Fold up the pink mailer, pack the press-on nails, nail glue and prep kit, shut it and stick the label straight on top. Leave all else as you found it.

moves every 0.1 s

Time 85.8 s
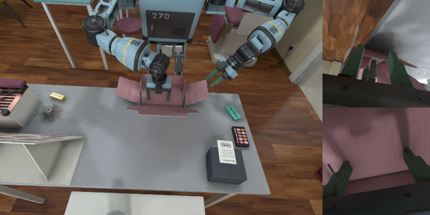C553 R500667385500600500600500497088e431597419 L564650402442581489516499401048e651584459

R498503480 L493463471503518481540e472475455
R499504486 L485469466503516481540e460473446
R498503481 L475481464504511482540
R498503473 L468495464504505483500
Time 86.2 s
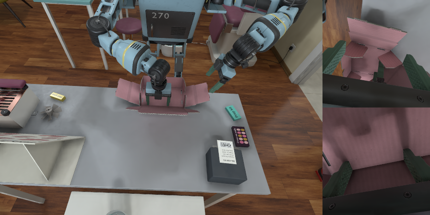C553 R499667377501600500600499497088e436597419 L557639387466594504496503400106e636574438

R497503466 L464501461503502485500
R498503464 L464505461503501486500e434493460
R498503468 L464507463503501486500e429497466
R498503473 L464508466502501486500e426502473
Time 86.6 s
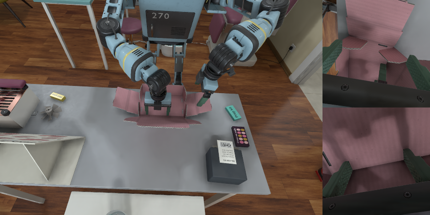C553 R499667363500600500600500497088e446598418 L541640370488599510496510401110e607571419

R499503483 L465511474501500487500e433505483
L471511483499500489500
L484508491499500493500
L495504496
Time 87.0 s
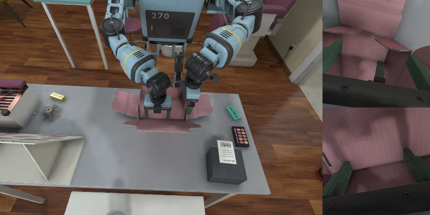C553 R499667360500600500600500497088e450598417 L531643363501599510497511401110e583574413

hold
hold
hold
hold
L500500500
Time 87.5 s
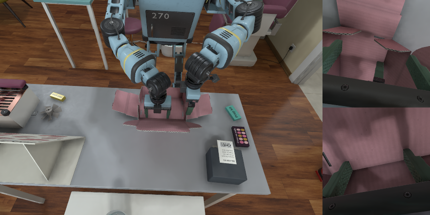C553 R499667360500600500600500497088e450598417 L531644364501599510497510401110e583574413

L500500501
hold
hold
hold
R499501513498500500500
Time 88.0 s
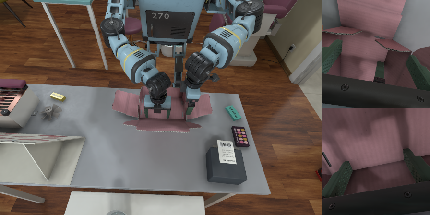C553 R499667360500600500600500497088e450598417 L531643364501599510497510401110e583574413

R499499525495499500500e464494502
R498497530494499500500
R499499521
R500503508 L500501500
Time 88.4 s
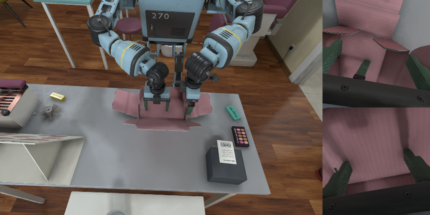C553 R498667370501600493600499498088e437596418 L531643364501599510497510401110e583574413

R501508501 L500509499
R501511499 L500518500
R501512500 L500520500500499500500
L501516500
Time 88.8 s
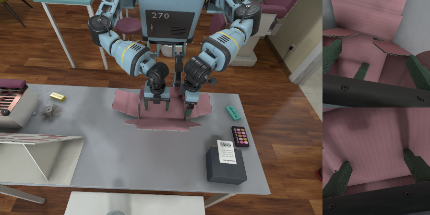C553 R498667370500600493600499498088e437596418 L531649364501600510497510401110e583577413

R500512500 L501510506
L501504515e512494501
L501502521e515491502
L501505521499500500490
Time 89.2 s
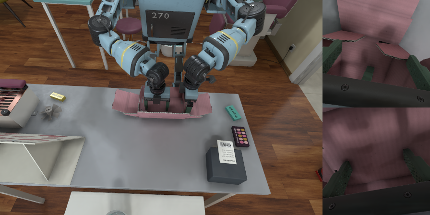C553 R498667370500600493600499498088e437596418 L531650370501600508498508400110e588575413

L501509512497500500500
L501511503495501500474
L501511498496501500500
L500511497498500500473
